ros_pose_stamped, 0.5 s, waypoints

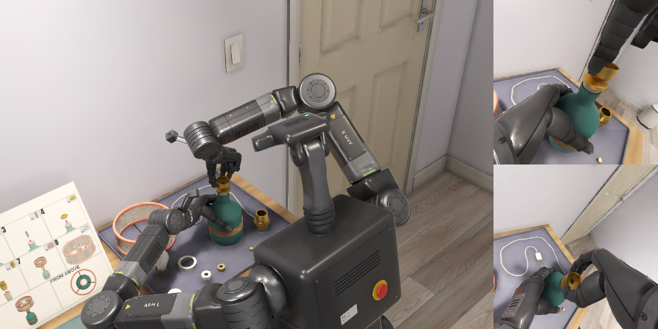R 488 -40 965, 0 0 -100, 39 -92 0, 34, tips 24 23 124, 24 70 125, 6 74 125, -10 43 56, -22 42 51. L 483 -42 836, -40 -71 -57, -86 50 -2, 96, tips 15 11 123, 21 -107 122, 4 -101 126, -13 -102 123, -28 -100 104. Base. Camera -534 694 1910, 63 -51 -58, -65 -76 -3
right_pose: {position: {x: 0.4884, y: -0.0395, z: 0.9650}, orientation: {x: -0.980, y: -0.198, z: 0.002, w: 0.002}}
right_gripper: {position: 0.0343}
right_thumb: {thumb_x: 0.0235, thumb_y: 0.0226, thumb_z: 0.1236}
right_index: {index_x: 0.0244, index_y: 0.0701, index_z: 0.1254}
right_middle: {middle_x: 0.0062, middle_y: 0.0735, middle_z: 0.1254}
right_ring: {ring_x: -0.0103, ring_y: 0.0428, ring_z: 0.0557}
right_little: {little_x: -0.0220, little_y: 0.0417, little_z: 0.0508}
left_pose: {position: {x: 0.4835, y: -0.0424, z: 0.8359}, orientation: {x: 0.438, y: -0.772, z: 0.236, w: 0.396}}
left_gripper: {position: 0.0960}
left_thumb: {thumb_x: 0.0154, thumb_y: 0.0109, thumb_z: 0.1234}
left_index: {index_x: 0.0207, index_y: -0.1066, index_z: 0.1220}
left_middle: {middle_x: 0.0043, middle_y: -0.1011, middle_z: 0.1260}
left_ring: {ring_x: -0.0130, ring_y: -0.1018, ring_z: 0.1226}
left_little: {little_x: -0.0277, little_y: -0.1003, little_z: 0.1044}
base: {forward: 0.0000, left: 0.0000, turn_left: 0.000}

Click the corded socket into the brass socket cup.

right_pose: {position: {x: 0.4753, y: -0.0606, z: 0.9880}, orientation: {x: -0.911, y: -0.412, z: 0.002, w: 0.001}}
right_gripper: {position: 0.0513}
right_thumb: {thumb_x: 0.0157, thumb_y: 0.0143, thumb_z: 0.1244}
right_index: {index_x: 0.0238, index_y: 0.0803, index_z: 0.1254}
right_middle: {middle_x: 0.0062, middle_y: 0.0799, middle_z: 0.1255}
right_ring: {ring_x: -0.0102, ring_y: 0.0408, ring_z: 0.0637}
right_little: {little_x: -0.0212, little_y: 0.0396, little_z: 0.0573}
left_pose: {position: {x: 0.4841, y: -0.0426, z: 0.8357}, orientation: {x: 0.441, y: -0.770, z: 0.233, w: 0.397}}
left_gripper: {position: 0.0848}
left_thumb: {thumb_x: 0.0162, thumb_y: -0.0017, thumb_z: 0.1266}
left_index: {index_x: 0.0207, index_y: -0.1064, index_z: 0.1220}
left_middle: {middle_x: 0.0034, middle_y: -0.0872, middle_z: 0.1259}
left_ring: {ring_x: -0.0125, ring_y: -0.1000, ring_z: 0.1233}
left_little: {little_x: -0.0277, little_y: -0.1006, little_z: 0.1048}
